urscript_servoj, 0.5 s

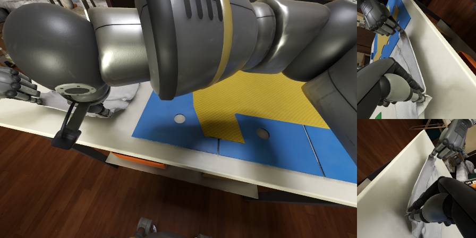R joints 141 -4 -86 115 61 -73 34, 522 227 842, 25 -6 -97, 11 99 -4, 0, tips 11 34 106, 15 44 106, 5 36 56, -8 34 51, -18 33 46. L joints 105 122 -66 122 138 -54 -99, 520 437 842, 32 13 -94, -21 98 6, 0, tips 11 -34 106, 14 -44 106, 5 -37 60, -8 -34 53, -18 -33 48. Torso joints 27. Head 12 57. Camera 391 15 1082, 53 12 -84, 21 -98 0
servoj([2.4663, -0.0715, -1.4936, 2.0057, 1.0709, -1.2656, 0.5938]) # right
rq_move(255) # right
set_thumb([0.011, 0.034, 0.106]) # right
set_index([0.015, 0.044, 0.106]) # right
set_middle([0.005, 0.036, 0.056]) # right
set_ring([-0.008, 0.034, 0.051]) # right
set_little([-0.018, 0.033, 0.046]) # right
servoj([1.8353, 2.1306, -1.1493, 2.1217, 2.4045, -0.9462, -1.7279]) # left
rq_move(255) # left
set_thumb([0.011, -0.034, 0.106]) # left
set_index([0.014, -0.044, 0.106]) # left
set_middle([0.005, -0.037, 0.060]) # left
set_ring([-0.008, -0.034, 0.053]) # left
set_little([-0.018, -0.033, 0.048]) # left
set_torso([0.027])
set_head([0.2134, 0.9953])

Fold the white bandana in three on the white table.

servoj([2.4839, -0.0561, -1.4838, 1.9738, 1.1503, -1.2234, 0.5663]) # right
set_thumb([0.013, 0.045, 0.103]) # right
set_index([0.016, 0.034, 0.103]) # right
set_middle([0.005, 0.037, 0.056]) # right
set_ring([-0.008, 0.035, 0.050]) # right
set_little([-0.017, 0.034, 0.045]) # right
servoj([1.7878, 2.0945, -1.0784, 2.0867, 2.3898, -1.0072, -1.6584]) # left
set_thumb([0.013, -0.046, 0.102]) # left
set_index([0.015, -0.035, 0.102]) # left
set_middle([0.005, -0.037, 0.057]) # left
set_ring([-0.008, -0.034, 0.050]) # left
set_little([-0.018, -0.033, 0.046]) # left
